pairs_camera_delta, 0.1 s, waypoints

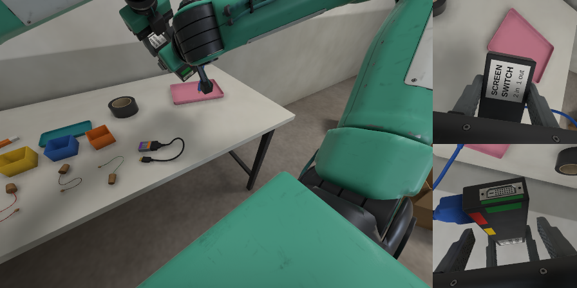R -119 -253 427, -43 -34 83, -73 67 -11, 84. L -169 -302 456, -5 13 99, 73 -67 12, 55. Camera 421, 0 -68 -73

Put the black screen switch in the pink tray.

R: position x=-2 y=+0 z=+8 rotation rx=-0.1 ry=+0.3 rz=-0.6 | L: position x=+1 y=+0 z=+0 rotation rx=-0.2 ry=+0.2 rz=+0.0 grip=-10
